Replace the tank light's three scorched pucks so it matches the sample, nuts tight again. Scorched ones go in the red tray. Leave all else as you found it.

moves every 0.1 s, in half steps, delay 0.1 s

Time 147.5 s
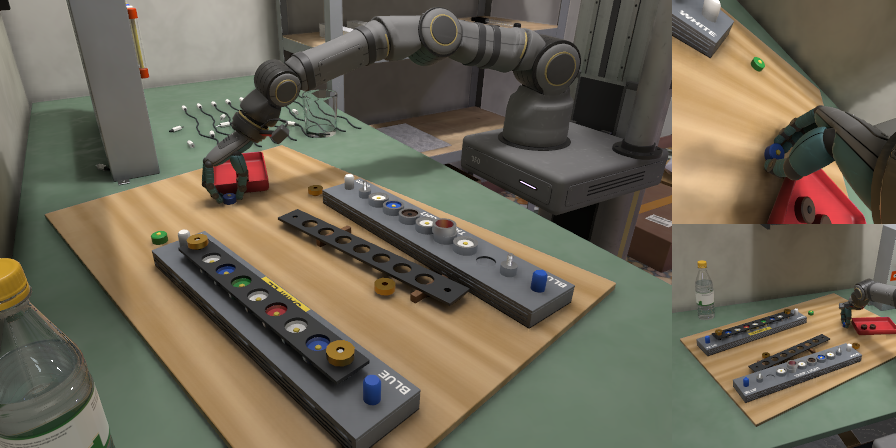C528 R449595459500600500403500476021t513519605i518554606m503551606e544536502

R500490500m500500499
R502476500t501512497m500498499
R502452500i500492498
R508430498
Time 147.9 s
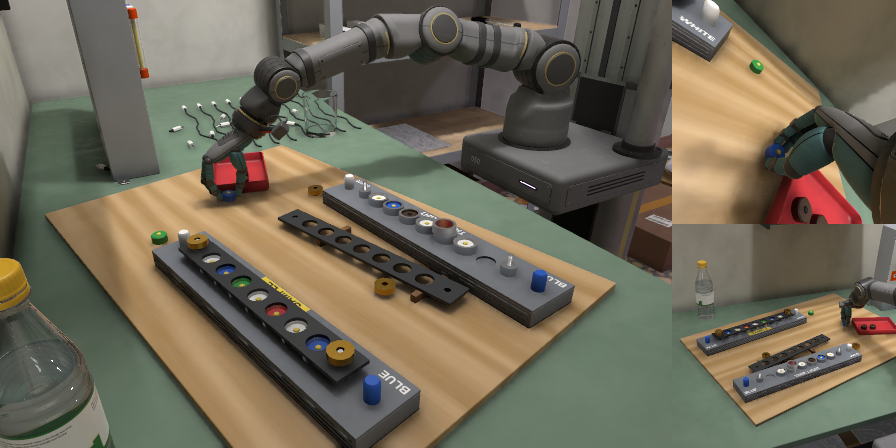C528 R449592459500600500403500476018t513522605i518553606m503553605e544535502

R519422489i500491497m500497498
R539426476500498500500t501511497
R562448460500496500500
R583470449500494500500t501512497
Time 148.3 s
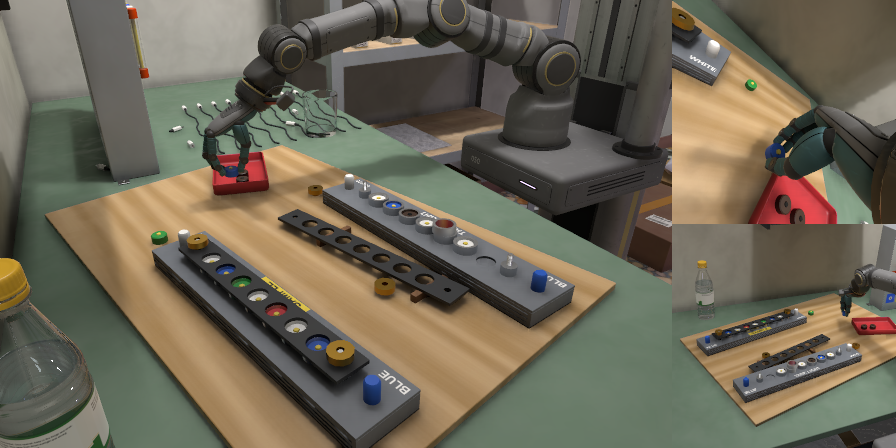C528 R453579456499600500403499475018t513522605i518552606m503552605e546528503

R597490440500492498500t501513497m501497499
R602496436500490498500e546436497
R604500434500488498500t502514496i499490497e546446493
R604500434500488500500t502515496m500496499e546454491
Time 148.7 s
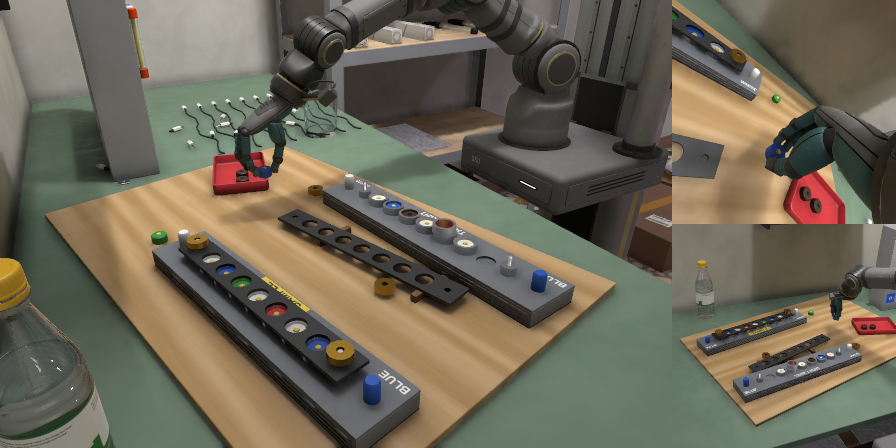C528 R471577445500600500405500470018t512522605i518552606m504553605e555514502

R604500434500486500500e545460485
R604498434500486500500
R604498434500486498500
R604500432500486498500
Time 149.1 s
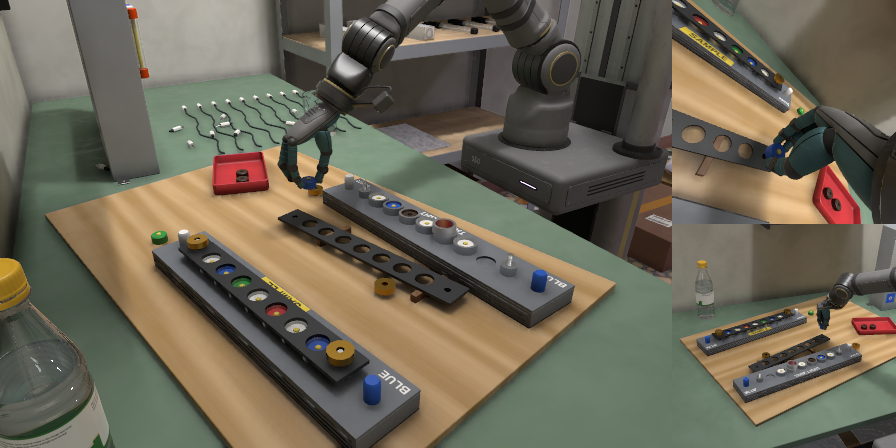C528 R490577433499600500407499462018t512522604i518553606m503553605e563506500

R602500434500484498500
R602500434500484500500
R602498434500486500500
R604498434500486500500
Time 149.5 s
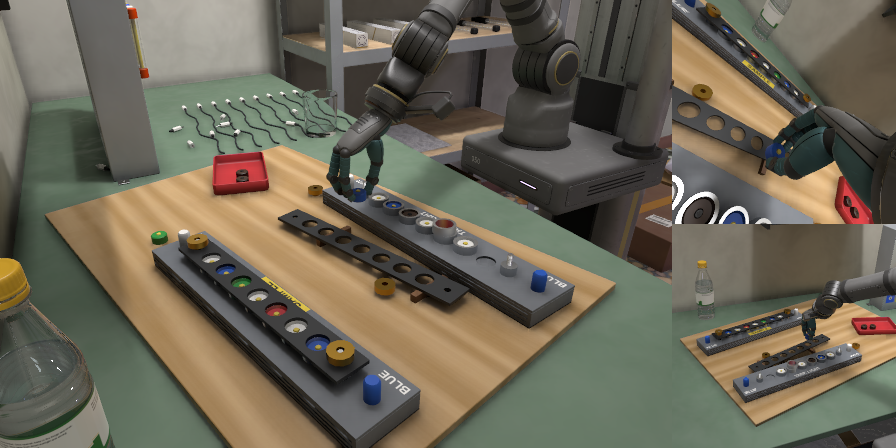C528 R509577421499600500411499454018t512522604i518553606m503553605e571501497

R604500434500486498500
R602500434500486498500
R602500434500488498500
R602500434500490498500
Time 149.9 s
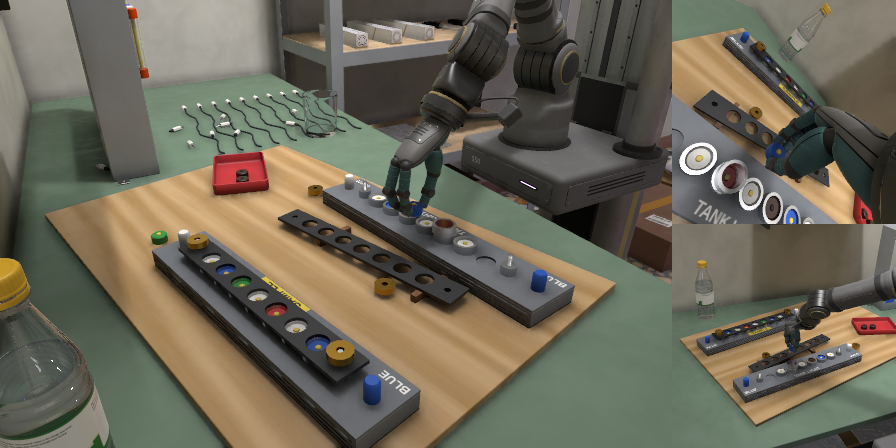C528 R528577408500600500416500446018t512522604i518553606m503553605e577500492

R599506438500492500500
R589514445500492500500e514512467
R564524460e506514472
R537530478
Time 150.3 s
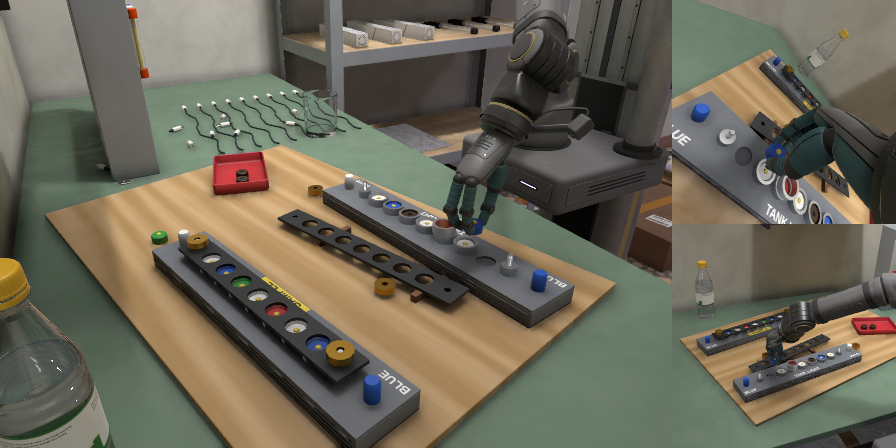C528 R545579397500600500419500442018t512522604i518553606m503553605e581501486

R515524489
R504512498
hold
hold
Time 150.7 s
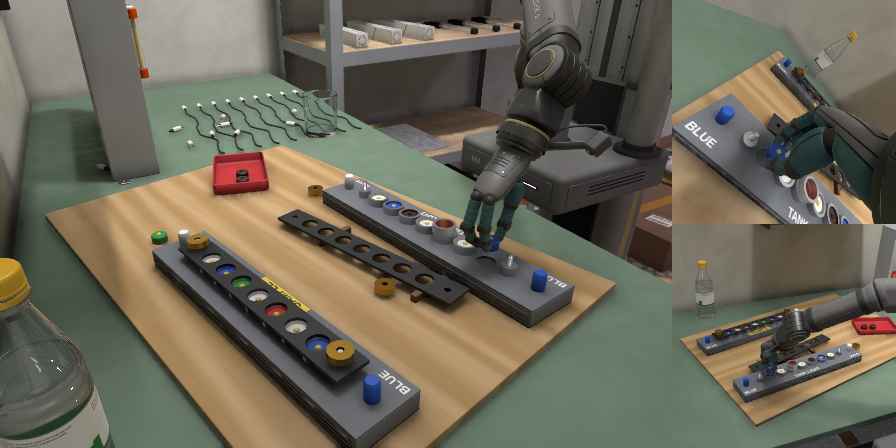C528 R549583395500600500419500441018t512522604i518553606m503553605e581503483

hold
hold
hold
R496498502
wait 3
R500510502
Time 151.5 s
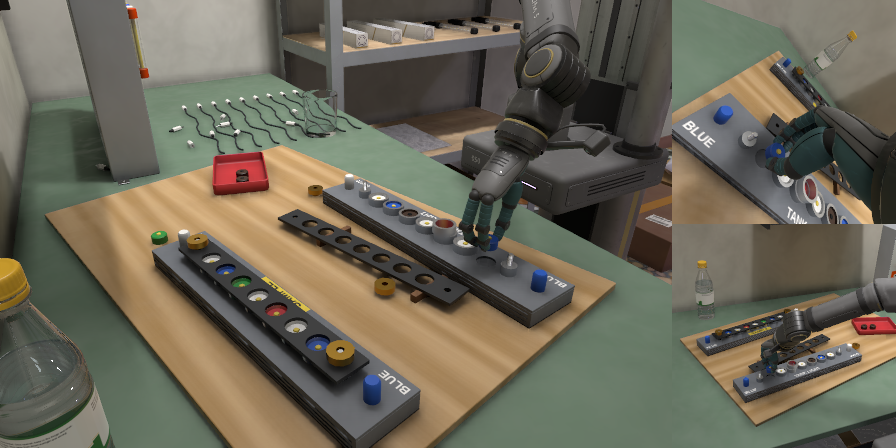C528 R548583395500600500419500441018t512522604i518553606m503553605e581503483

R500522502
R500528502t503514496i499489496
R498526502
R498520502
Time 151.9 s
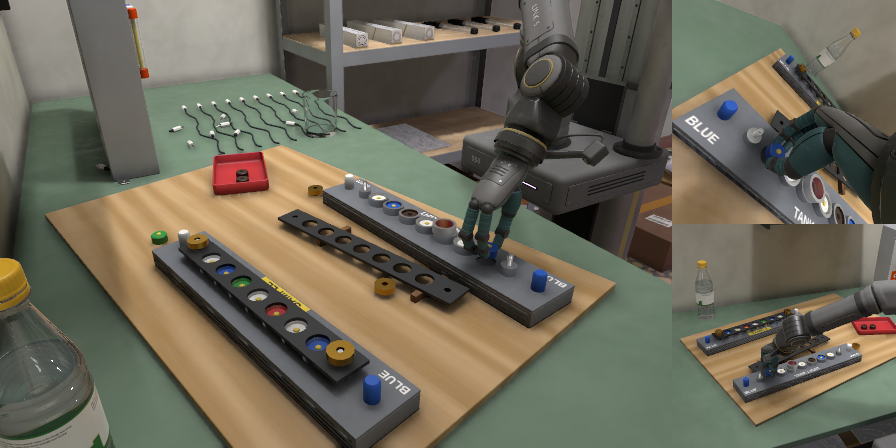C528 R548586395500600500419500441018t513522604i518552606m503552605e581504482

R498516502
hold
hold
hold
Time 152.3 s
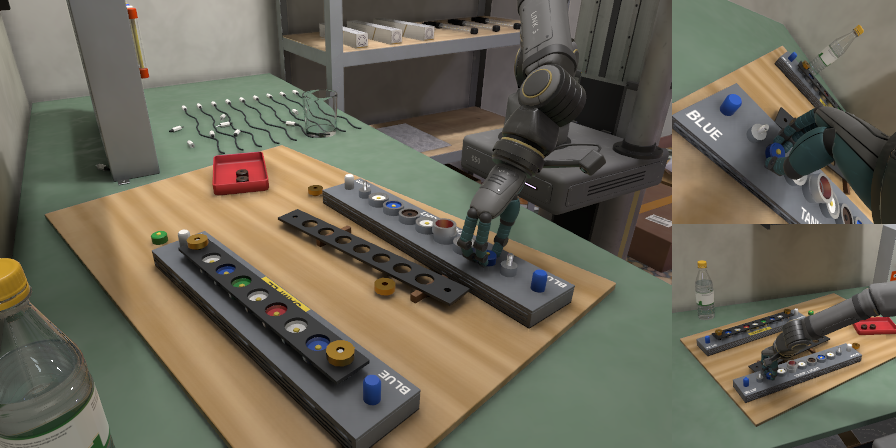C528 R548589395500600500419500441018t513522604i518552606m503552605e581505481

Rt501507498i499494498m500498499
Rt500499500i500499500m500499500
Ri500501500m500501500
R500498502t500499500i500502500m500502500
R500490502t500499500i500503500m500503500
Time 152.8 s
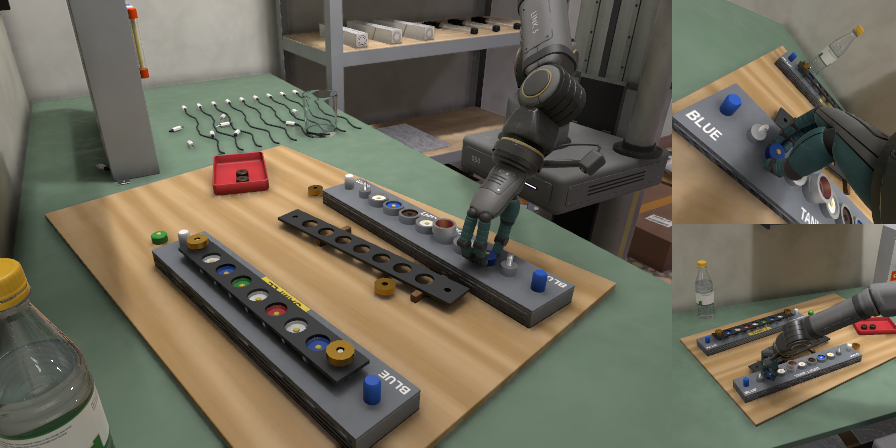C528 R548589395500600500419500441020t513520605i518553606m503553605e581505481

R498480502t500497500i500503500m500503500
R496462504t500492500i500510500m500510500
R492450508t500488500i500514500m500514500
R483446525i499513500m500513500
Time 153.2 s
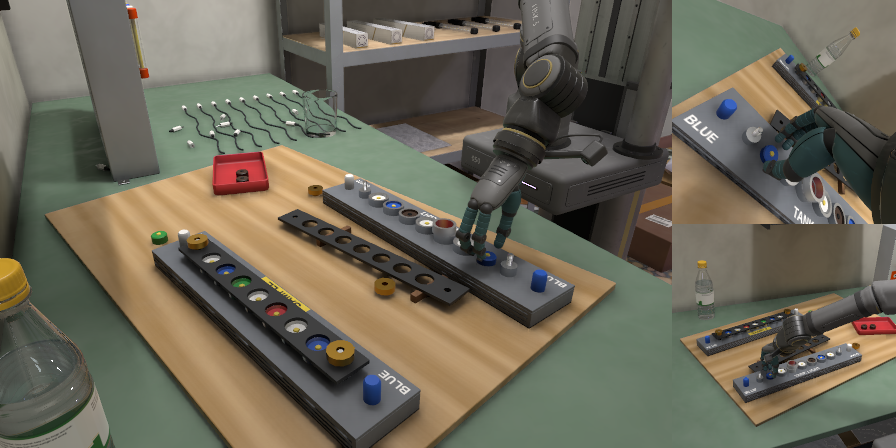C528 R548585396500600500419500441032t513516605i519560606m503560605e581504482

R470454542m500508500
R454472563
R448492571
R454510563
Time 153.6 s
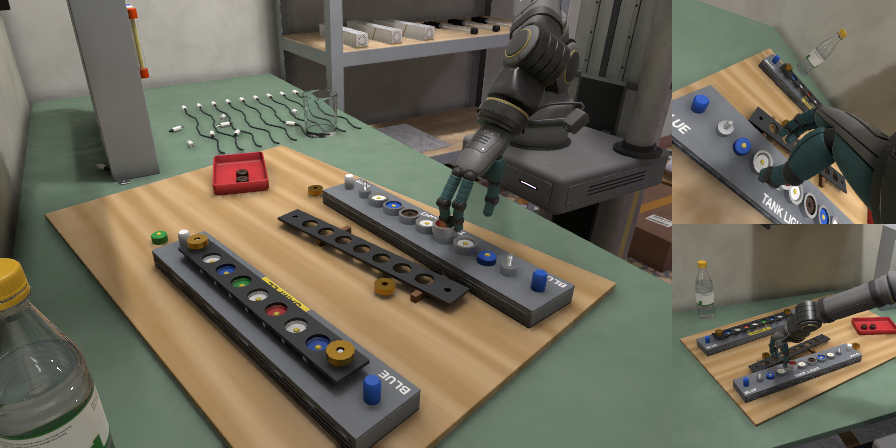C528 R542577403500600500419500441050t513508605i518571606m503570605e582499489

R468520544
R485516521
R492508508
hold
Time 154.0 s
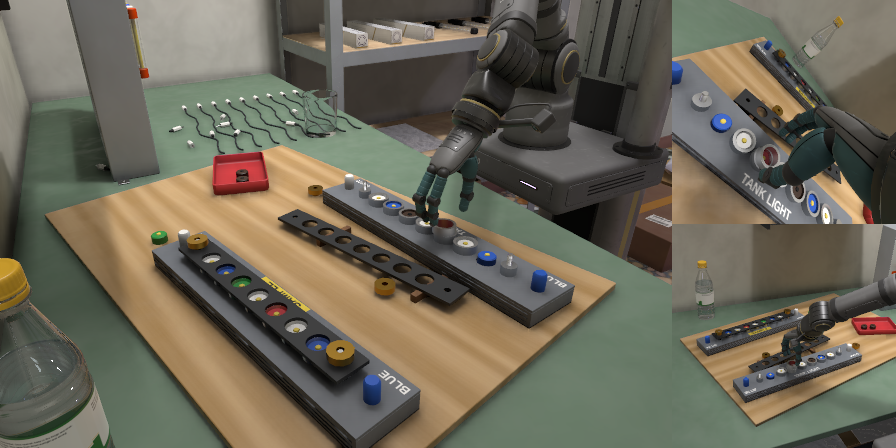C528 R537580410500600500419500441051t513507605i518571606m503570605e581497494

hold
hold
R498510502t500503500i500499500m500497500
R498520502t500506500i500496500m500495500
R496526502m500495500
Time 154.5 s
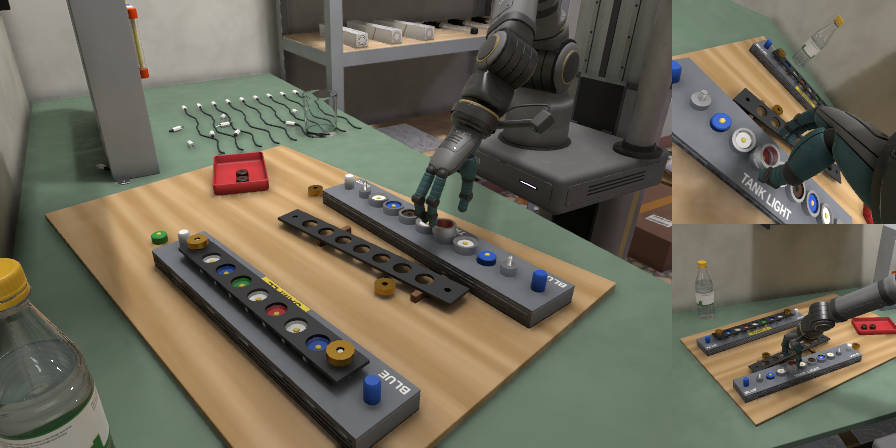C528 R537581411500600500419500441050t513508605i518571606m503570605e581497493

R498524502500502500500t500505500i500496500m500495500
R498516502t500504500i500495500m500495500
Rt499504500i500495500m500495500
Rt499504500i500494500m500495500
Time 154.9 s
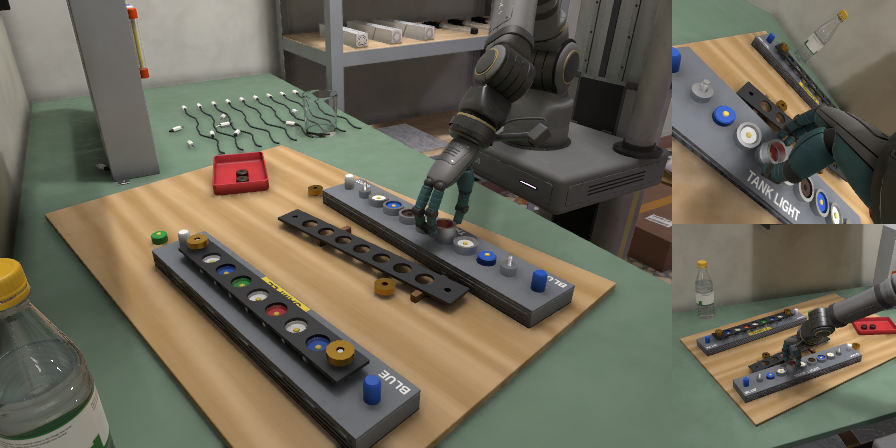C528 R537585411500600500419500442038t513514605i518566606m503563605e580498492

Rt500504500i500494500m500495500
Rt500504500i500493500m500495500
Rt500499500i500493500m500499500
Rt500504499i500497499m500499499
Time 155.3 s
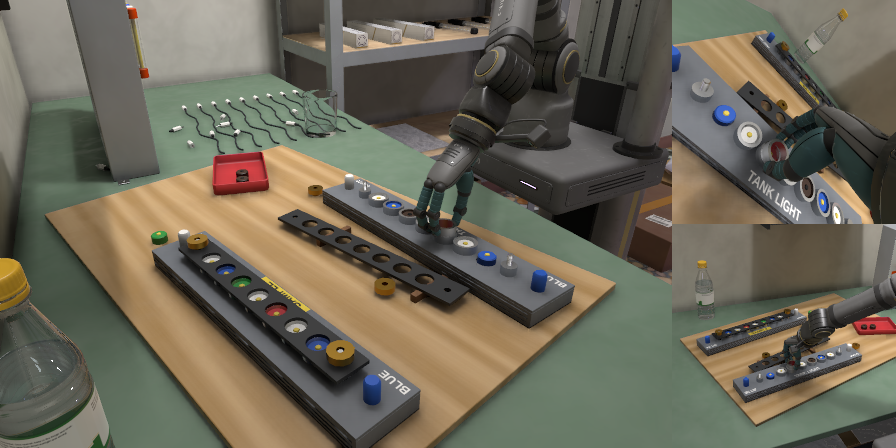C528 R537585411500600500418500442029t513517605i518559606m503558606e580498492

Rt501510498i500496498m500498499
R500492500t501515497i500494498m500496499
R502482496t501511498i500494499m500497499
R513476481m501496499
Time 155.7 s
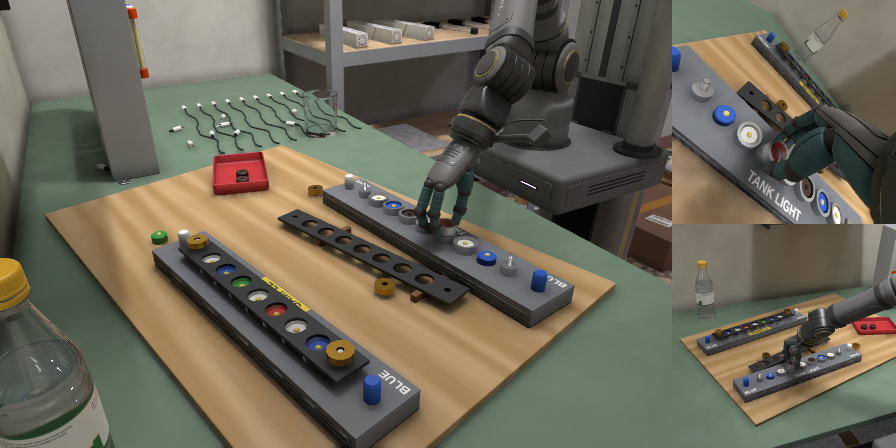C528 R537585411500600500418500442027t513518604i518558605m503558605e580498492

R528478462i499493498
R545488441t501510498
R552494431
R546500437t501511498
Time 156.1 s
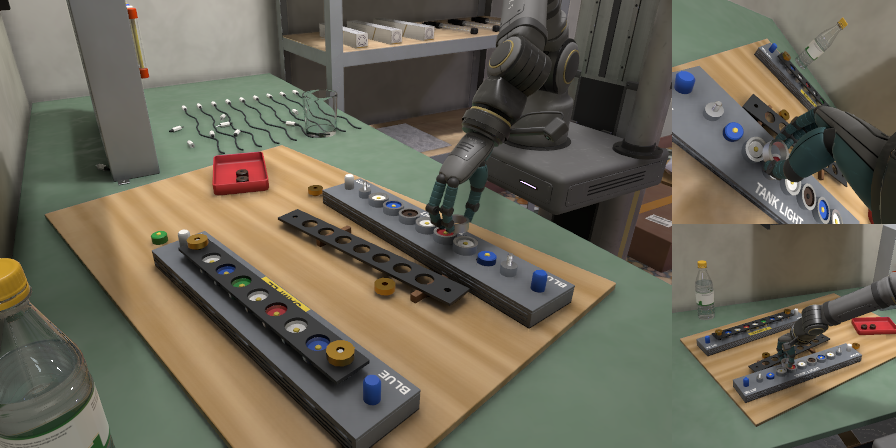C528 R541581405500600500418500442027t513518604i518558605m504558605e581499489

R535502454t501512498
R519502475e495514486
Ri500493498m500495498
R498500500498500500500
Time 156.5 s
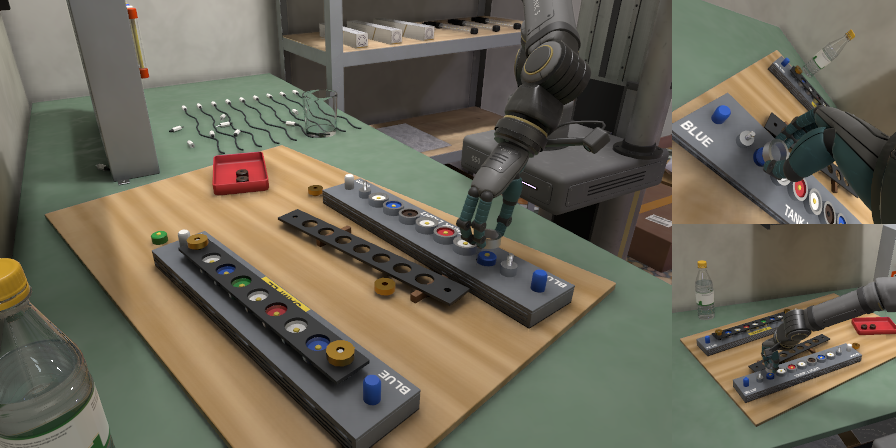C528 R548582395500600500418500442027t513518605i517558605m504558605e582503483

R498498502
hold
R500500502
R500510502m500496499
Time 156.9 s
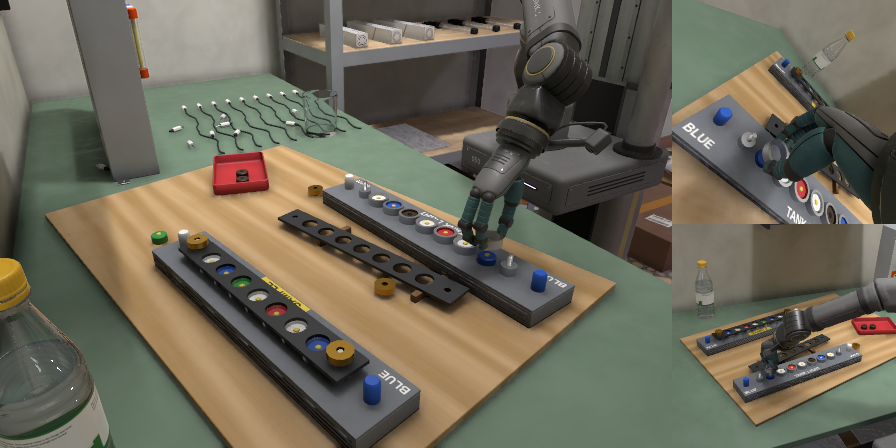C528 R548582395500600500418500442027t513518605i518557605m504557605e581503484

R500518502t501513497
R498522502i500493499
R498518502
R498516502t501513497i500492498m500495498
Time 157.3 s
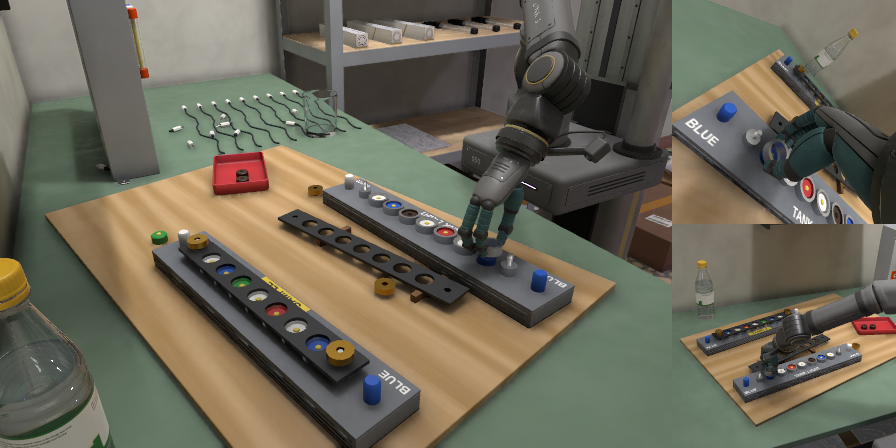C528 R549585395500600500418500442027t513518604i518558605m503558605e581504483

R498514500i499491498
R498514500t501513497
R498512500t501514497
hold
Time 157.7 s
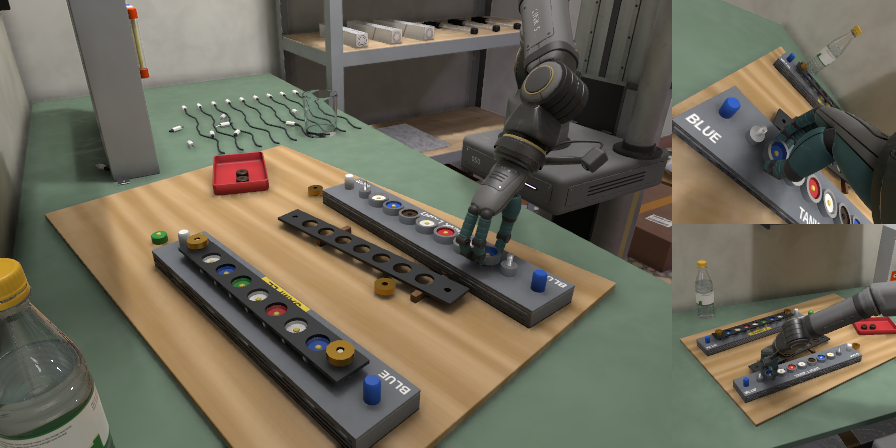C528 R548588395500600500418500442027t513518604i518557606m503558605e581505482

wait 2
Rt501511498i500493498m500496499
R500498502t500504500i500498500m500499500
R500496502t500499500i500501500m500501500
R498494502t500499500m500501500
R498488502t500498500i500502500m500502500
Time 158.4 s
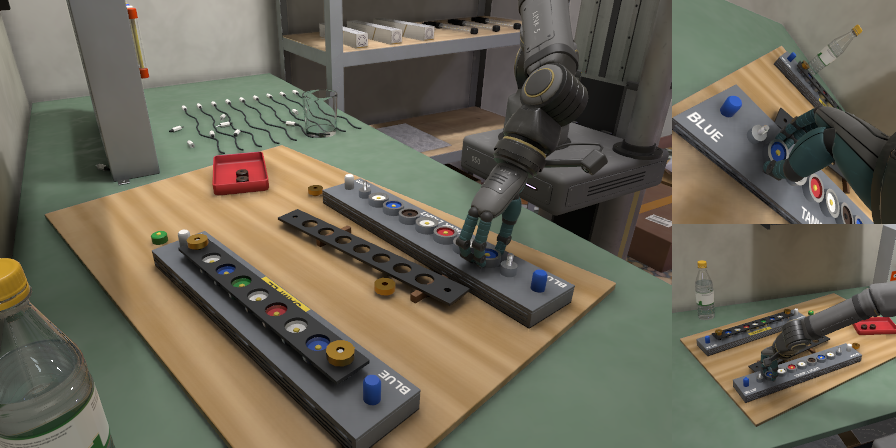C528 R549588395500600500418500442029t513517605i518559606m503559605e581505481

R498480502t500498500i500502500m500503500
R498464504t500495500i500507500m500506500
R493452510t500491500i500511500m500510500
R480450527t500493500m500509500
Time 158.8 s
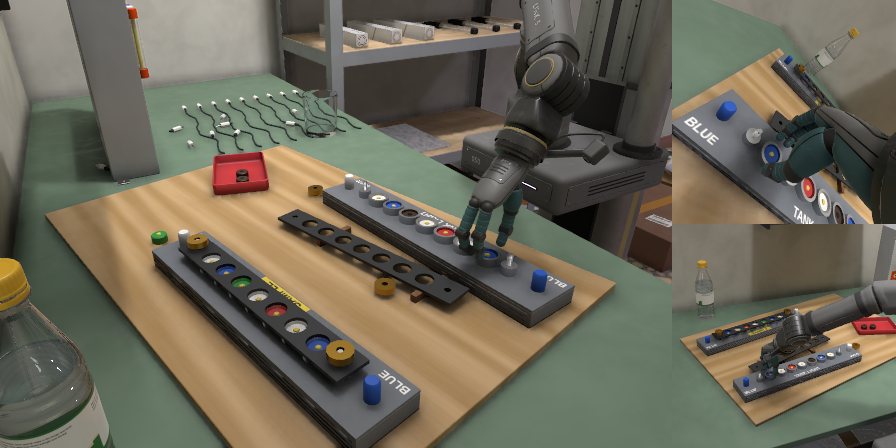C528 R548584395500600499418499442038t513513605i518563606m503563605e581504483

R465458548
R450472569
R439486584
R431496594502498500500
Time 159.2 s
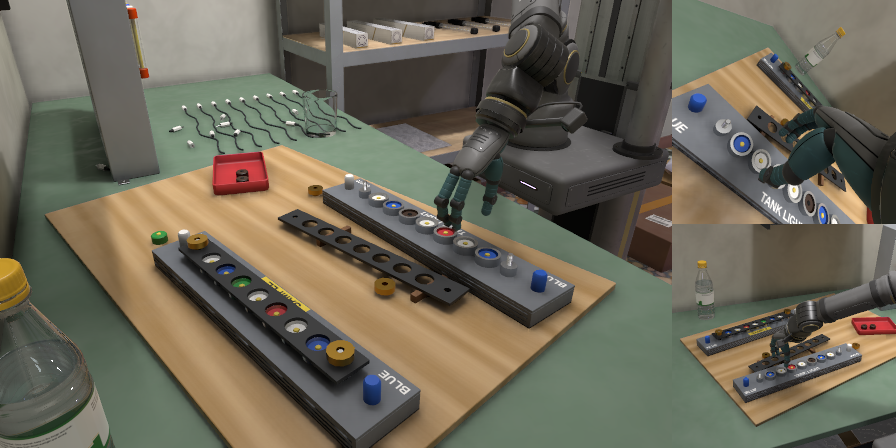C528 R542577404500600499418499442050t513508605i518571606m503571605e582499490

R431502594
R439510588
R446520575
R463530552
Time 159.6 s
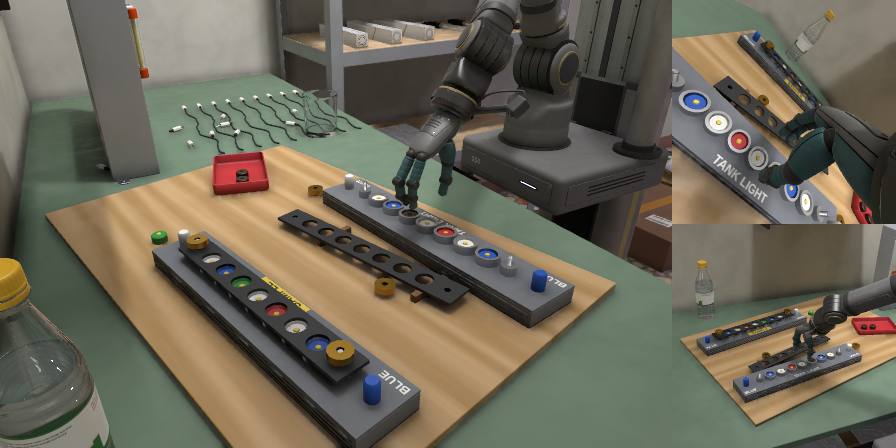C528 R530578420500600500419500441051t513508605i518571606m503571605e582495499

R478534529
R493526512
hold
hold
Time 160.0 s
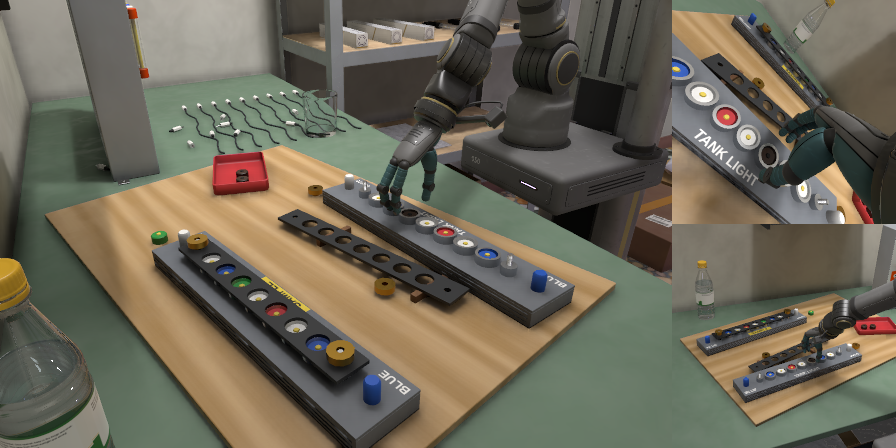C528 R526583426500600500419500441051t513508605i518571606m503571605e581495500

R498500500
hold
R498500500t500502500i500499500m501497500
R498508500t500504500i500497500m501495500
R498520498t500504500m500495500
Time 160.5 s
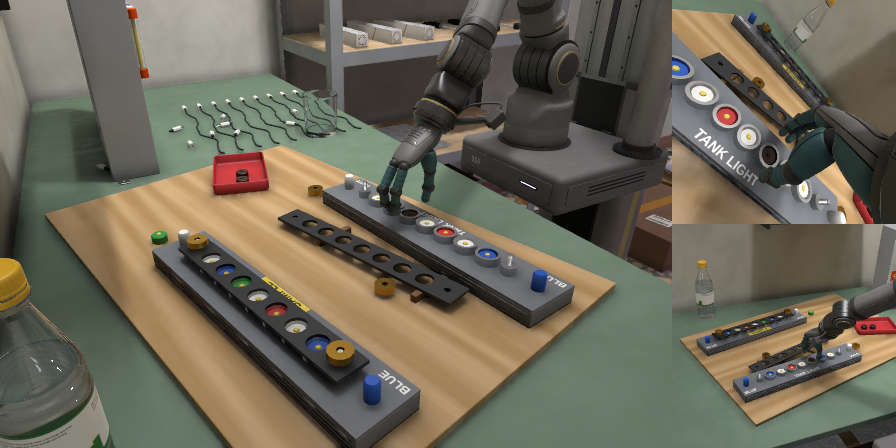C528 R526584426500600500419500441049t513508605i518570606m503569605e581495500

R498526498t500504500i500496500m500495500
R498524500t500504500i500495500m500495500
R500516502t500504500i500495500m500495500
Rt500504500i500494500m500495500
